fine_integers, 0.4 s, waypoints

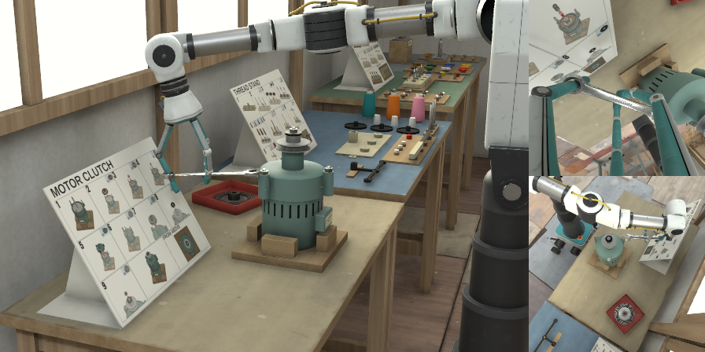R 646 -60 199, -25 -11 -96, -88 -39 28, 38, tips 0 -65 200, 7 1 199, -4 2 198. Base. Camera 59 1417 696, 28 -91 -29, -96 -29 1
64607,-6046,19904,24313,-15830,-2292,3802,0,-6520,19978,658,142,19866,-380,201,19837,0,0,0

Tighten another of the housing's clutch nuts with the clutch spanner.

64639,-6008,20499,24365,-15764,-2270,2323,0,-6501,19980,7,148,19709,17,97,19632,8,-2,1
